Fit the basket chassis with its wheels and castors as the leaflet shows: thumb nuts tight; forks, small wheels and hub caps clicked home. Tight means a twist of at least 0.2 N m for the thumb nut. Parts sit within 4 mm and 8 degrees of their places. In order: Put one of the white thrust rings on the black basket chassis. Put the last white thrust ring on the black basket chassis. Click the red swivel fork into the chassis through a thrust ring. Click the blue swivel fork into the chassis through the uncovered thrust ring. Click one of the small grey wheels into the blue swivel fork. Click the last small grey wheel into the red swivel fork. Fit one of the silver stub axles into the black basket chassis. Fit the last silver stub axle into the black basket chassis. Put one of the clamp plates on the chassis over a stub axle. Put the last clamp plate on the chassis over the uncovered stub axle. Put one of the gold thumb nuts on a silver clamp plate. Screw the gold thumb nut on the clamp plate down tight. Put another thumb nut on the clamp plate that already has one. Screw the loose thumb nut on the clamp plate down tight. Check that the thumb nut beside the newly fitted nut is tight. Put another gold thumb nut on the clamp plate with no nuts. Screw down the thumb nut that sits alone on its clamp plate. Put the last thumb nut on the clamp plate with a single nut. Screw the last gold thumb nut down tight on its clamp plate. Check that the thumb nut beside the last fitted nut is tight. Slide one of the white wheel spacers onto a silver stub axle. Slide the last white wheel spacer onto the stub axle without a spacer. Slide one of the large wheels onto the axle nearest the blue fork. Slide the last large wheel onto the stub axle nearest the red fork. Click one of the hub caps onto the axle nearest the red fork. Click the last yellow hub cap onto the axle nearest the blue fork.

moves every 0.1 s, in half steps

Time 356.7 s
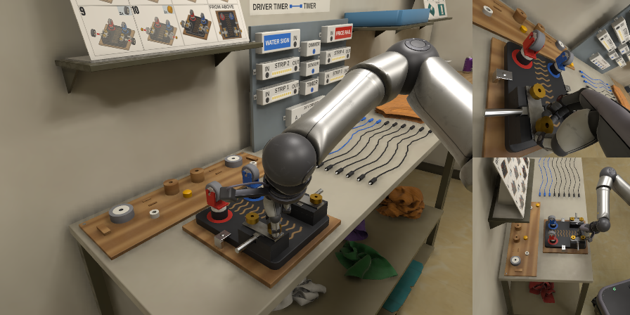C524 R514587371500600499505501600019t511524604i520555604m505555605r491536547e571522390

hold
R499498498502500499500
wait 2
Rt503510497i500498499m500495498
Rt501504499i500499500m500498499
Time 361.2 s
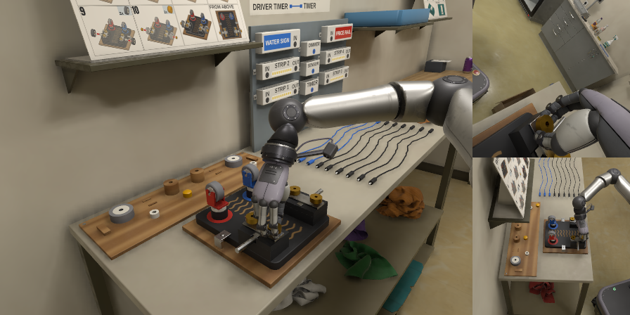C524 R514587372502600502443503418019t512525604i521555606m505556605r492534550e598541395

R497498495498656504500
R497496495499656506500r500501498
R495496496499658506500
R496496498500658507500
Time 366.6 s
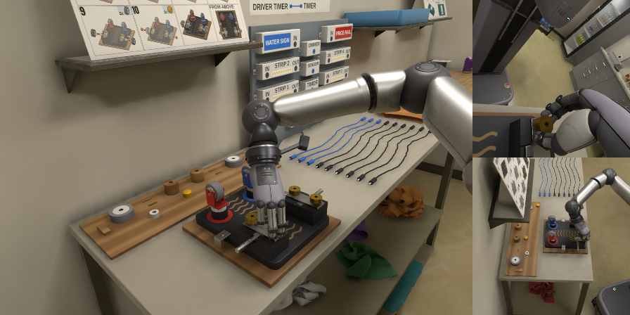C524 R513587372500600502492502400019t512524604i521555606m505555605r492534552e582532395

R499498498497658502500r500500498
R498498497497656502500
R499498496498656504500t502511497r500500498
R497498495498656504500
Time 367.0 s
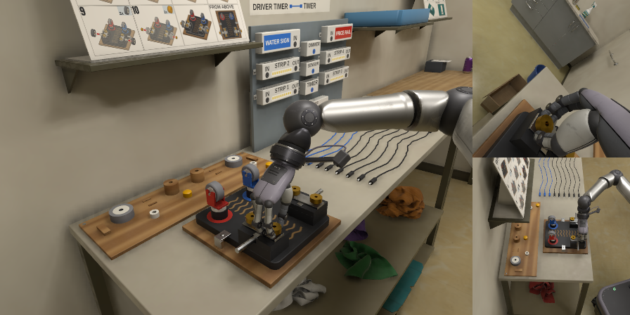C524 R514587372502600502421503439019t512524604i521555606m505555605r492534549e602544395

R497496495498656504500
R497496495499656506500t503512497r500501498
R498496497501656504500
R498496497502656506500e453422510
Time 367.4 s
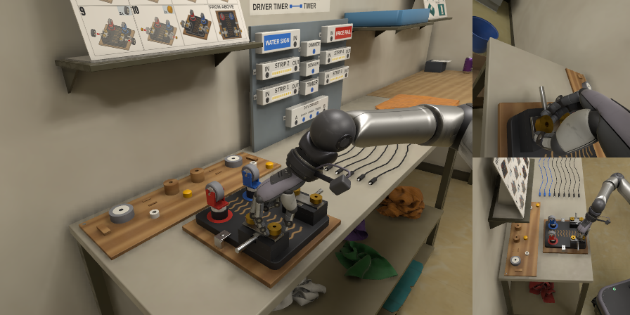C524 R514587372503600500402503518019t513523604i521554606m505555605r492535547e606551394

R498496497503658505500
R497496495503656505500r500501499e375352498
R495496496503656505500
R495496496505656504500
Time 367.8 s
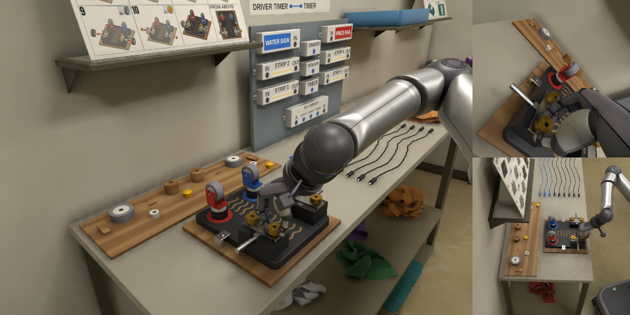C524 R514587372502600498448502585019t513523604i521554606m505554605r492536546e591531394

R496496498504652502500e345410458
R497496495506618501500
R497496495504572502500
R498496497503534501500
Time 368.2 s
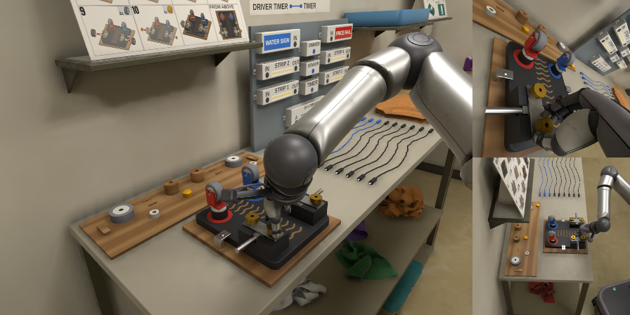C524 R514587372500600500502500600019t512523604i520553605m505554605r492536546e572519389

hold
hold
Rt505514496
Rt504512497i499495498m500494498
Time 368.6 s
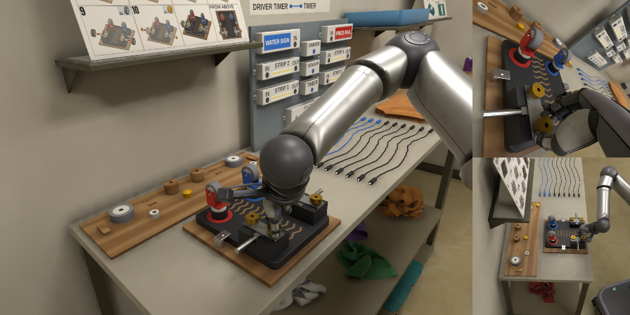C524 R514587372500600500508500600019t512523604i520553605m505554605r492536546e570519388

Rt502505499i499498499m500498499
R496498498t499499500i500501500m500501500
Rt499498500i500502500m500502500
Rt500497500i500503500m500503500
Rt500496500i500504500m500504500
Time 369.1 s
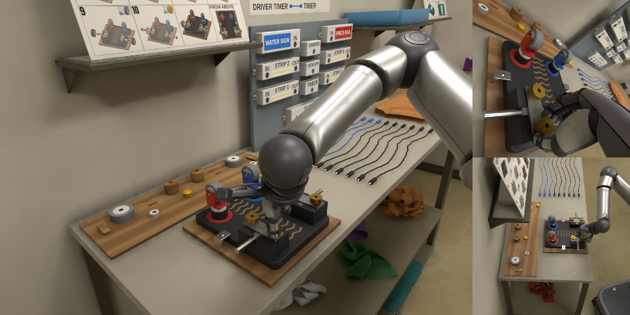C524 R513587372500600500508500600023t512521604i520556605m505557606r492536546e570519388

Rt500497500
Ri500503500r500499503
R501498497500496500500t501500500r500498505
R501498497500462500500r500498507
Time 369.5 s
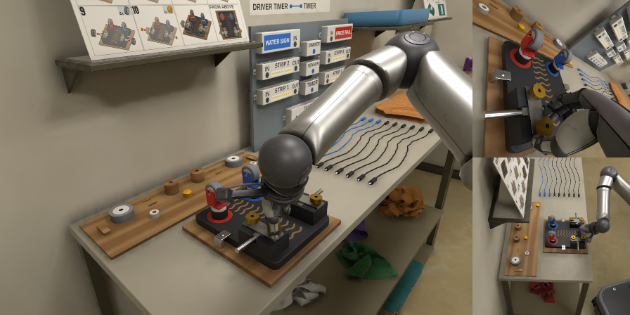C524 R513587372500600500508500600030t512518604i520560605m505560606r492535549e570519388

R501500497500418500500
R502500499500378500500r500500504e620564537
R502498499500358500500
R501498497501348502500
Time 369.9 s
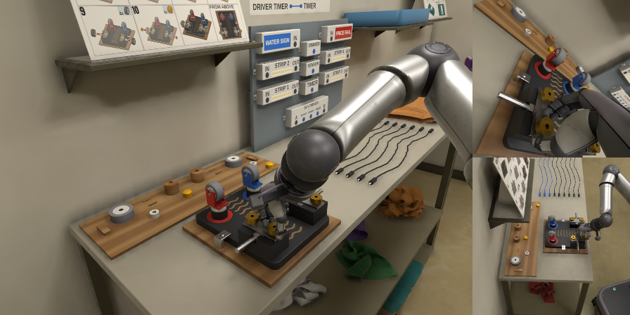C524 R513587372501600499457502590029t513518604i520560605m505560606r492534555e585526393

R499498496501346502500
R498498494502344503500
R498498497502344503500
R497498499502344503500
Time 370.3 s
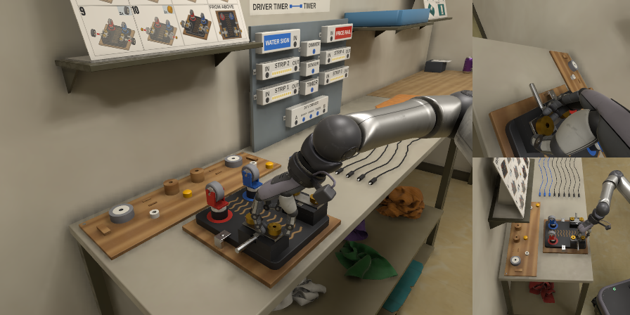C524 R514587371502600499408503539029t513518604i520560605m505560606r492534555e605548394

R497498499501344504500
R497498499499344506500
R497496499499344506500
R496496501498344504500
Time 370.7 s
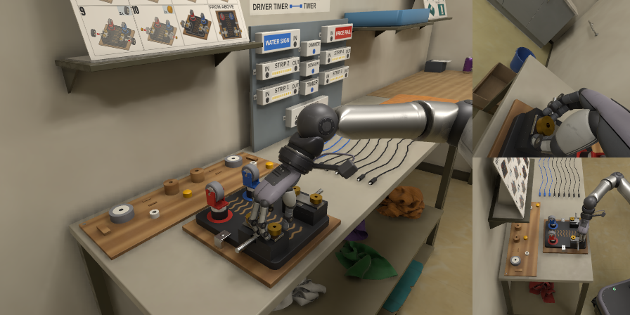C524 R514588371503600500414502449029t513518604i520560605m505559605r492534555e605548394

R496496501498344504500m500501500e400402510
R493494497496344505500
R494494495495344503500
R495496493497344502500
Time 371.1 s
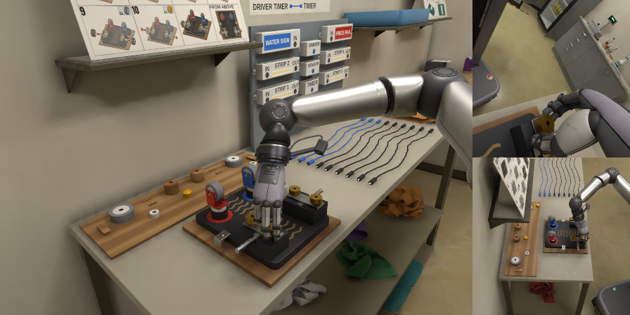C524 R514587372501600502470502405030t513518604i520560605m505560605r492534555e588534395

R495496493496344501500t500502500i500497500m500497500
R498498494497344499500t500505500i500494500m500495500e379476478
R498498494497348499500m500495500
R499498496497382499500t500504500i500499500m500495500
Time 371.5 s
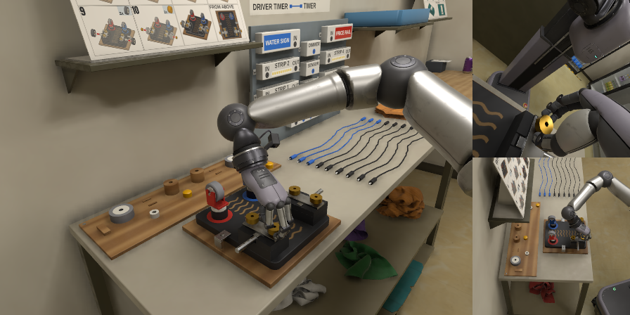C524 R513587372500600501559501420022t513522604i520557606m505557605r492534555e569528392

R499498498499430498500t500504500m500501500
R499498498500504500500t500504499i499496499m500499499
R502498499500572500500t500508498i499493498m500497498r500500498
R502498499500620500500m500495498
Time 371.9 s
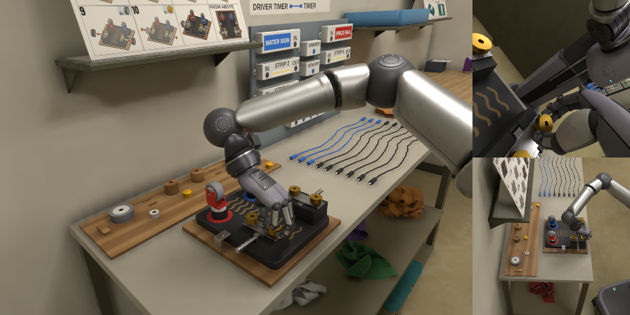C524 R513587372500600500571500430020t513523604i520556605m505556605r492534555e566528391

R501498497500642500500t501508498i499493499m500495499r500500497
R501498497500650500500t502509498m500495499
R501498497500654500500t502508498r500500498e632546516
R501498497498656501500t502510497i499494498m500495498r500500498
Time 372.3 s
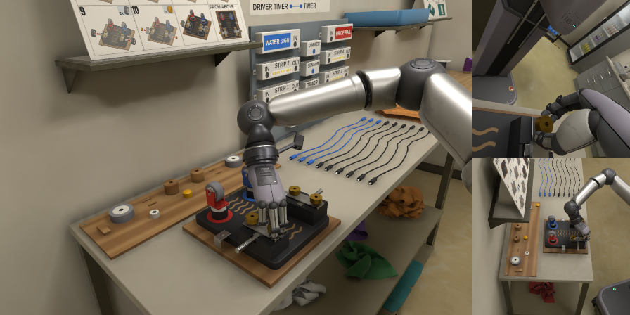C524 R513587372500600501512501401020t512523604i520555606m505555605r492534552e582531395

R499498498498656501500t502511497i499493498m500494498r500500498
R498498497497654502500t503512497m499493498r500500498
R497498495498654504500r500500498
R497498495498654504500i498492498r500501498
